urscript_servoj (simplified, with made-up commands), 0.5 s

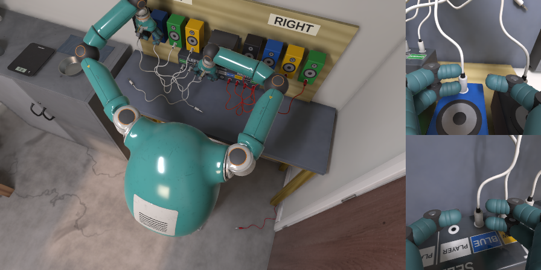R joints 126 40 -78 95 96 -77 -3, 503 65 989, 21 20 -96, 3 98 21, 27, tips 0 -23 130, 12 21 131, -12 21 131. L joints 121 85 -62 92 104 -110 -51, 504 338 1126, 13 1 -99, -1 100 1, 27, tips 0 23 129, 12 -21 131, -12 -21 131. Torso joints 407. Base. Camera -293 -224 1978, 43 16 -89, 36 -93 1
right: servoj([2.1937, 0.6971, -1.3651, 1.6585, 1.6672, -1.3400, -0.0543])
right: rq_move(201)
right: set_thumb([0.000, -0.023, 0.130])
right: set_index([0.012, 0.021, 0.131])
right: set_middle([-0.012, 0.021, 0.131])
left: servoj([2.1072, 1.4905, -1.0901, 1.5994, 1.8179, -1.9196, -0.8970])
left: rq_move(201)
left: set_thumb([0.000, 0.023, 0.129])
left: set_index([0.012, -0.021, 0.131])
left: set_middle([-0.012, -0.021, 0.131])
set_torso([0.407])
set_base([0.000, 0.000, 0.0000])

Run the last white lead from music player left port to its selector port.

right: servoj([2.3194, 0.6845, -1.4360, 1.8755, 1.6905, -1.4360, 0.6554])
right: rq_move(202)
right: set_index([0.012, 0.022, 0.130])
left: servoj([2.0093, 1.8244, -1.0926, 1.8176, 1.8666, -1.8403, -0.7828])
left: set_thumb([0.000, 0.023, 0.130])
left: set_middle([-0.012, -0.022, 0.131])
set_base([0.000, 0.000, -0.0001])
